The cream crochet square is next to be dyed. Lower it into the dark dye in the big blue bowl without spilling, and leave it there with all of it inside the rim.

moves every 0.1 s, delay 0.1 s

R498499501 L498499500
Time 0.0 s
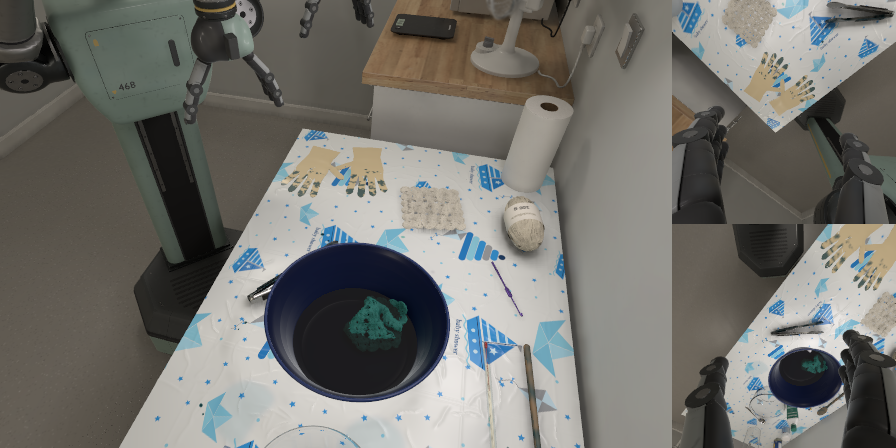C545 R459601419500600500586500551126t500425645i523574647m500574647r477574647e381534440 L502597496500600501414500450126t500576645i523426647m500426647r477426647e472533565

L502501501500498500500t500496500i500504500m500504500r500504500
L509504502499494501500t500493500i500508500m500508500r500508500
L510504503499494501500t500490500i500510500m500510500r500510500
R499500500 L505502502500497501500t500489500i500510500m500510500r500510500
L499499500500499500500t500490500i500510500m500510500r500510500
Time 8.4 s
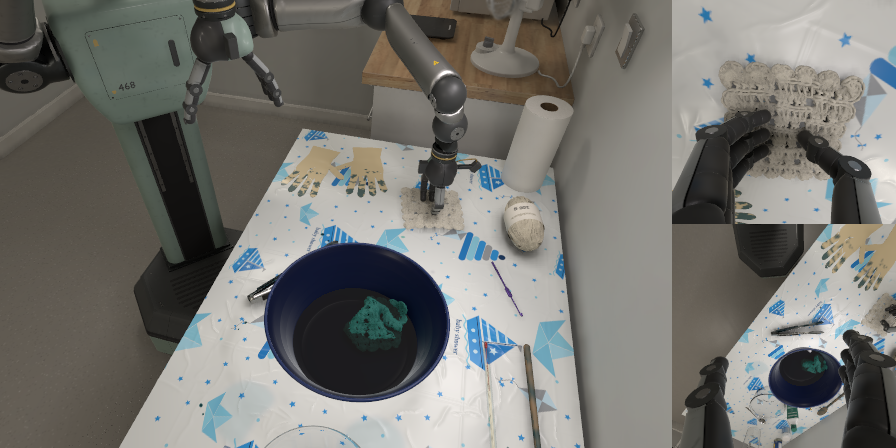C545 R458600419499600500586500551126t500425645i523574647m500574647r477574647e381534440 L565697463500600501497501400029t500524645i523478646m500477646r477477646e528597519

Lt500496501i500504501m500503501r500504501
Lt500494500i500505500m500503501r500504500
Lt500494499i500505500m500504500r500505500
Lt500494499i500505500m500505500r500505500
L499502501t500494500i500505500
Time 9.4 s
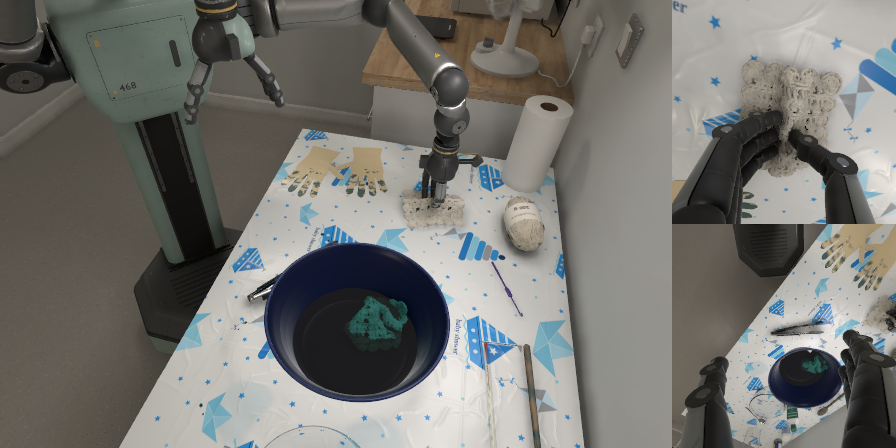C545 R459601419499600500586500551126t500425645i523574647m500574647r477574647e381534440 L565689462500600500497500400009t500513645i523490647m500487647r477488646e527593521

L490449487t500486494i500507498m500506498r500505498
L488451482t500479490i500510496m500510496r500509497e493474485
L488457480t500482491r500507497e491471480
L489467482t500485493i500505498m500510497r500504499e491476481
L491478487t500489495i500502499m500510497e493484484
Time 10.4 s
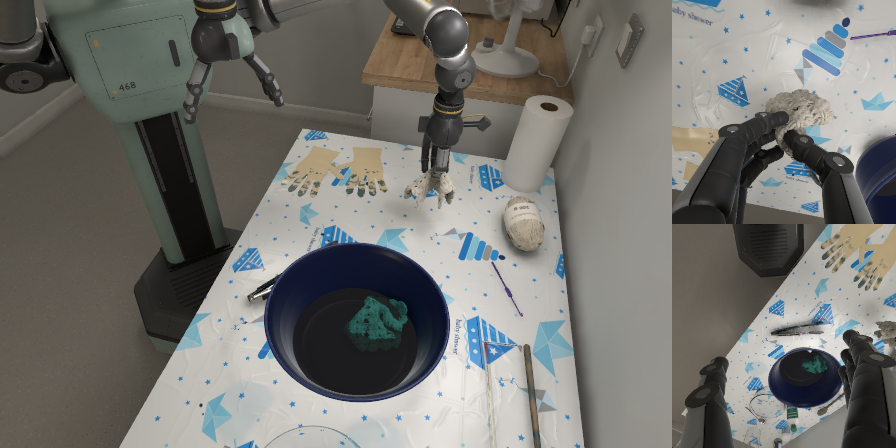C545 R459601419499600500586500551126t500425645i523574647m500574647r477574647e381534440 L559660450500600501497501400006t500508644i523496645m500485647r477493645e523577513

Lt500498499r500498501
Lt500499500i500498501m500505499
Lr500498501
hold
hold
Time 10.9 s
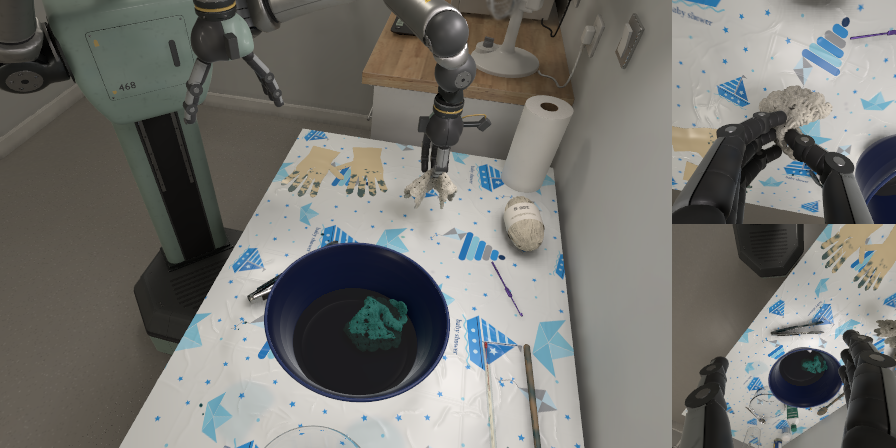C545 R459600419499600500586500551126t500425645i523574647m500574647r477574647e381534440 L559660450500600500497501400007t500510645i523493646m500485648r477491646e523577513

hold
Lt500499499
hold
hold
hold
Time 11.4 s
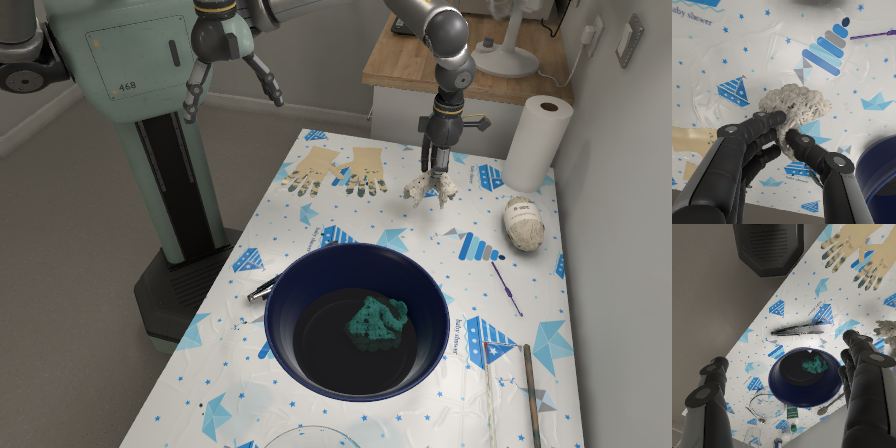C545 R459600419499600500586500551126t500425645i523574647m500574647r477574647e381534440 L559660450500600500497501400007t500510645i523493646m500485648r477491646e523577513

Li500499500
hold
hold
Lt500497499
R497500500 L497498499i500501500
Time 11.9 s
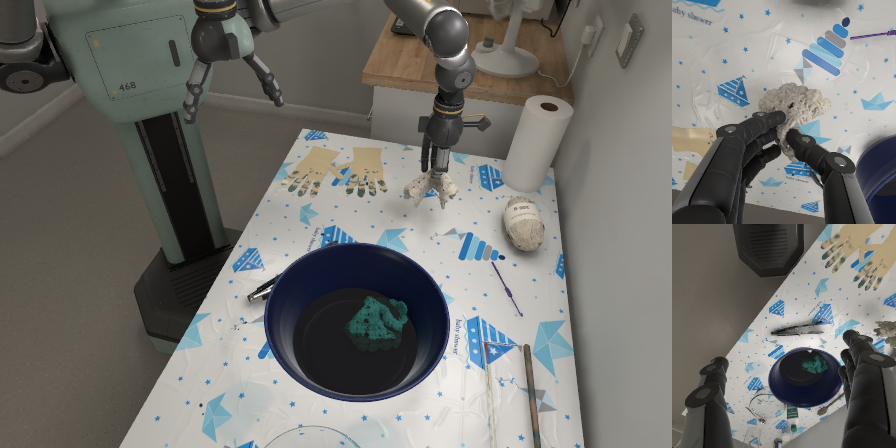C545 R459600419499600500586500551126t500425645i523574647m500574647r477574647e381534440 L559660450500600500497501400007t500511645i523492646m500486648r477491646e523577513

R490500496 L493493493500502500500
R482499492 L488487484499503499500
R476499488 L481479473499505498500e491486480
R472499486 L476474466499507498500e486480474
R470500484 L474471462499509497500e483480471
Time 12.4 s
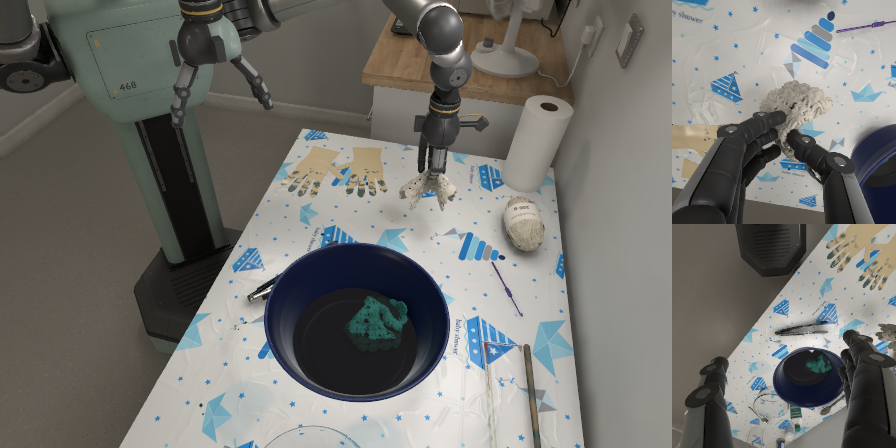C545 R451601415500600500586500551126t500425645i523574647m500574647r477574647e372531434 L553654441502600499491499400007t500510645i523493646m500486648r477491646e519571506

R470500484 L474473463499510497500t500498500
R471500486 L473475462498511497500
R472500487 L473479460497512496500i500499500
R476499488 L472484459498513496500
R480499490 L470488457498513496500
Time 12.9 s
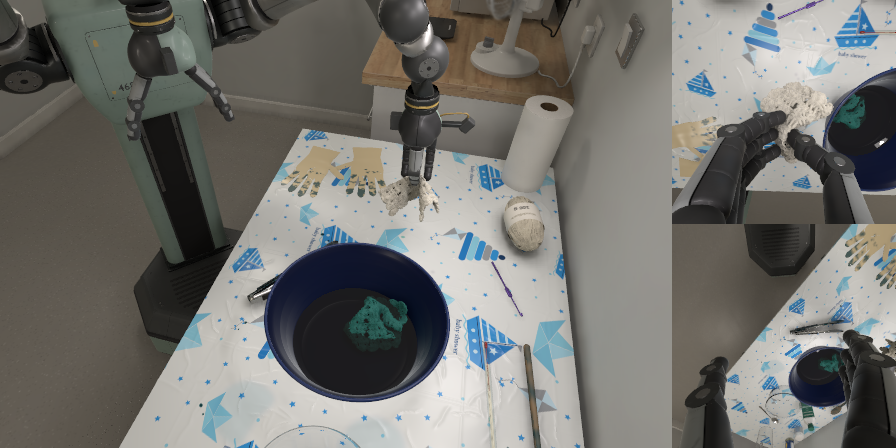C545 R436601407500600500586500551126t500425645i523574647m500574647r477574647e359530428 L540641419508600495470498404007t500511646i523493646m500486648r477491646e509564491

R488500495 L470493457498513496500
L470496456497513496500t500498499
R499499501 L471498456497513496500
L471499456497513496500
L470500457498512496500
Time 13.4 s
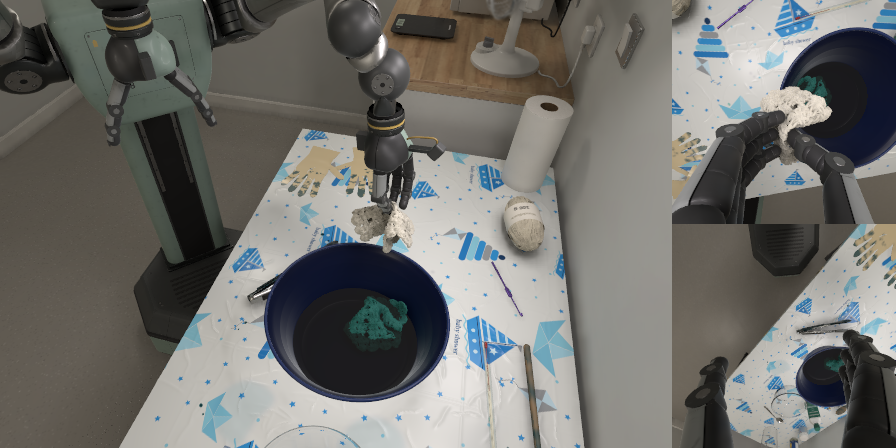C545 R432601404500600500586500550126t500425645i523574647m500574647r477574647e357529427 L524638395513599489448497415007t500511646i523492646m500486648r477491646e497564473

L470502456498511496500
L471505457498510496500m500503499
L471511458498510496500
L473518460498509497500
L476525464498507498500
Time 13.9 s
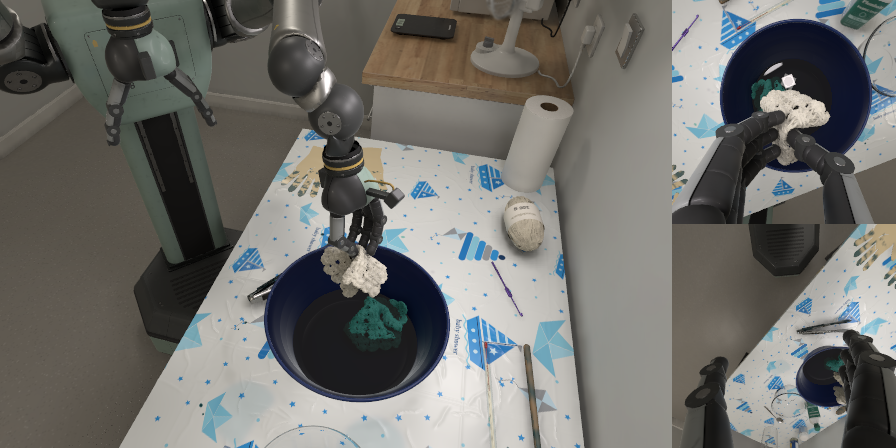C545 R432601404500600500586500550126t500425645i523574647m500574647r477574647e357529427 L509642370517597483431500427007t500511646i523492646m500486648r477491646e477572454

L480534471498504499500
L484542478499502499500
L490546487
L494547494
L498539499e498530494
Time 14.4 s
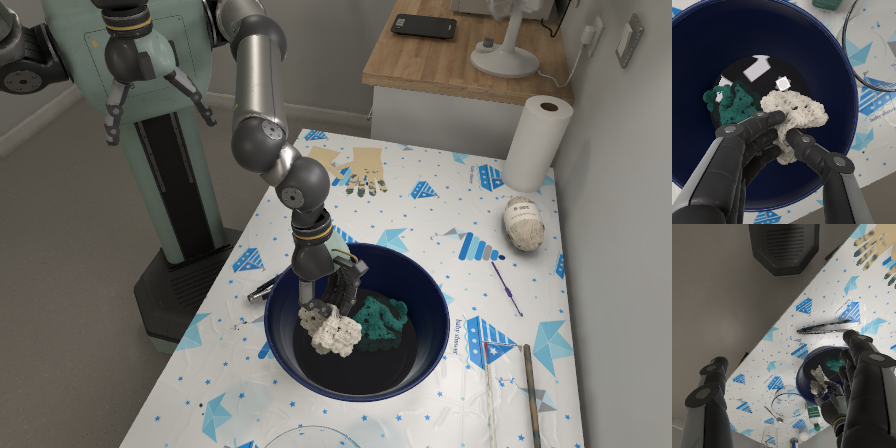C545 R432601404500600500586500550126t500425645i523574647m500574647r477574647e357529427 L500664356518597482427500431007t500511645i523492646m500486648r477491646e467591444

L500532502e499525497
L501526503
L502523505
L505520508
L509517511
